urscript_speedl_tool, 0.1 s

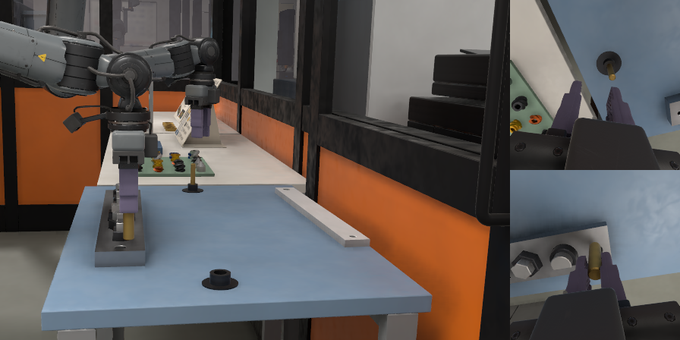R -199 234 999, 0 100 0, 19 0 -98, 17. L -136 183 1621, 0 100 0, -34 0 -94, 34. Base. Camera 333, 1 17 99, 100 -3 0

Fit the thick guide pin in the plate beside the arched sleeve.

speedl(in_tool([-0.038, 0.004, -0.005, 0.00, 0.00, 0.00]), a=5) # right
rq_move(233) # right
speedl(in_tool([0.000, 0.000, 0.000, 0.00, 0.00, 0.00]), a=5) # left
rq_move(163) # left
set_base([0.000, 0.000, 0.00])
